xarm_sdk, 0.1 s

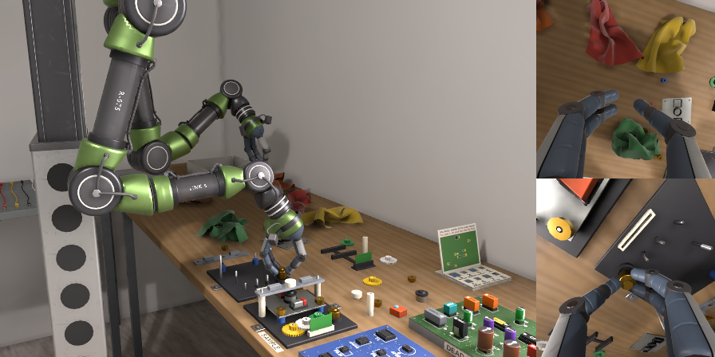R 351 -215 842, 2 16 -99, -83 56 7, 13, tips 0 -15 145, 12 16 147, -12 16 146. L 467 289 1005, 27 5 -96, 29 -96 3, 20, tips 0 20 146, 12 -18 147, -12 -18 147. Base. Camera -59 -1327 1330, 31 92 -22, 95 -32 -2
right.set_servo_cartesian([351.4, -215.1, 841.6, 175.9, 8.5, -124.8])
right.set_gripper_position(89)
right.move_thumb(0.0, -14.7, 145.1)
right.move_index(11.5, 15.5, 146.6)
right.move_middle(-11.5, 15.6, 146.3)
left.set_servo_cartesian([467.3, 289.2, 1004.9, 178.1, -16.0, 17.2])
left.set_gripper_position(138)
left.move_thumb(0.0, 19.7, 145.8)
left.move_index(11.5, -17.9, 147.0)
left.move_middle(-11.5, -17.9, 147.0)
base.move(0.0, 0.0, 0.0)

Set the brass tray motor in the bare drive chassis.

right.set_servo_cartesian([350.3, -217.3, 840.2, 175.9, 8.5, -124.8])
right.set_gripper_position(0)
right.move_thumb(0.0, 5.2, 136.1)
right.move_index(11.5, -2.2, 139.7)
right.move_middle(-11.5, -0.2, 140.2)
left.set_servo_cartesian([467.5, 289.2, 1004.8, 178.1, -16.0, 17.2])
left.set_gripper_position(137)
left.move_thumb(0.0, 19.4, 145.7)
left.move_index(11.5, -17.8, 147.0)
left.move_middle(-11.5, -18.0, 147.0)
